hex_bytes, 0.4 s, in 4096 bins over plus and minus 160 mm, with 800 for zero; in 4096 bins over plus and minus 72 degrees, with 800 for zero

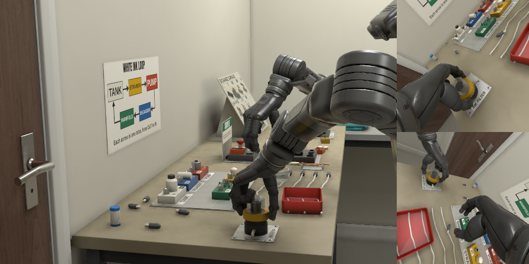R 164 290 1447, 0 100 0, -83 0 -56, 42, tips 15 18 124, 24 75 125, 6 75 125, -10 40 66, -21 39 60. L 122 391 1210, 5 100 5, 77 -1 -63, 61, tips 15 -9 125, 24 -85 126, 6 -85 126, -10 -41 66, -21 -39 59. Base. Camera 445, 0 17 99, 100 2 0

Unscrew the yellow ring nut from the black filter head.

8008008008008008009178008008008008008008008008008008008008008008008087EA7F87D67F7B065E2800800800800800800800800800800800800800800800800800800
